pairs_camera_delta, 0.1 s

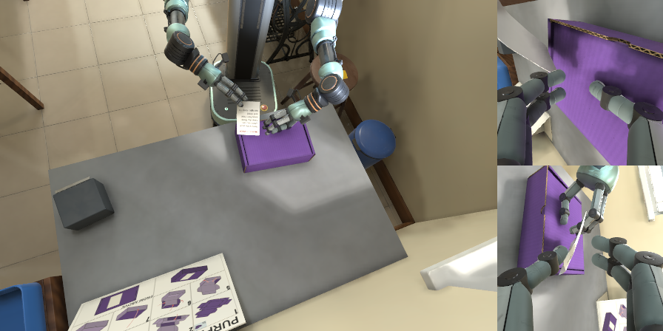R -28 -207 840, 76 60 25, 20 14 -97, 26, tips 0 -22 145, 12 21 146, -12 21 146. L 78 -122 899, -75 45 49, 56 3 83, 27, tips 0 19 144, 12 -25 147, -12 -24 147. Base. Camera 895, 11 -33 -94

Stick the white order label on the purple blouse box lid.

R: position x=-1 y=+2 z=+1 rotation rx=+0.1 ry=+0.1 rz=+0.0 thumb thumb_x=+0 thumb_y=+1 thumb_z=+0 index index_x=+0 index_y=+0 index_z=+0 middle middle_x=+0 middle_y=+0 middle_z=+0 | L: position x=-2 y=+3 z=+6 rotation rx=+0.3 ry=-0.1 rz=+0.1 grip=+17 thumb thumb_x=+0 thumb_y=+18 thumb_z=+4 index index_x=+0 index_y=+0 index_z=+0 middle middle_x=+0 middle_y=+0 middle_z=+0 | base forward=+0 left=+0 turn_left=+0.0
